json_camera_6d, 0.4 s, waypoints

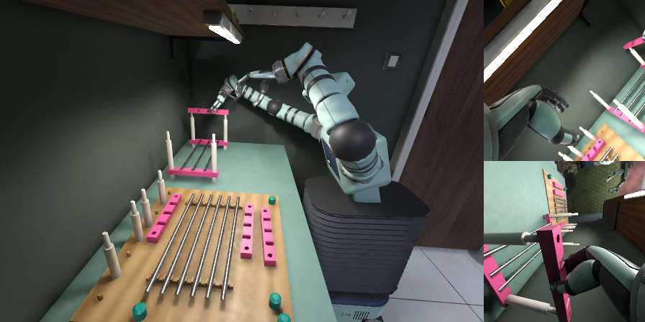R -162 -284 1259, -65 72 25, 0 33 -94, 25, tips 14 24 106, 19 62 108, 3 62 109. L 18 -202 728, -44 76 47, 87 50 0, 43, tips 9 -11 104, 18 -67 106, 4 -67 105. Base. Camera 512, 4 -90 -42
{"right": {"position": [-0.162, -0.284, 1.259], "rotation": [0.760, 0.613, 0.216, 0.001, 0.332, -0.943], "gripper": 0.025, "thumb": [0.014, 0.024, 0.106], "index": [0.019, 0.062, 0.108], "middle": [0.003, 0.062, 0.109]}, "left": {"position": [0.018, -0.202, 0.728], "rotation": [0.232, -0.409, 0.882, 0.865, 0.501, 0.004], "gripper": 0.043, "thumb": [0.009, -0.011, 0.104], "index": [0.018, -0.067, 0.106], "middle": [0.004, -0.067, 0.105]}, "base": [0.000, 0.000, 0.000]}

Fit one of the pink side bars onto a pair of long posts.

{"right": {"position": [-0.161, -0.277, 1.262], "rotation": [0.764, 0.611, 0.208, -0.009, 0.333, -0.943], "gripper": 0.012, "thumb": [0.015, 0.039, 0.102], "index": [0.019, 0.054, 0.107], "middle": [0.004, 0.055, 0.108]}, "left": {"position": [0.018, -0.202, 0.728], "rotation": [0.232, -0.411, 0.882, 0.865, 0.501, 0.005], "gripper": 0.044, "thumb": [0.009, -0.011, 0.104], "index": [0.018, -0.066, 0.106], "middle": [0.003, -0.066, 0.106]}, "base": [-0.001, -0.001, -0.001]}
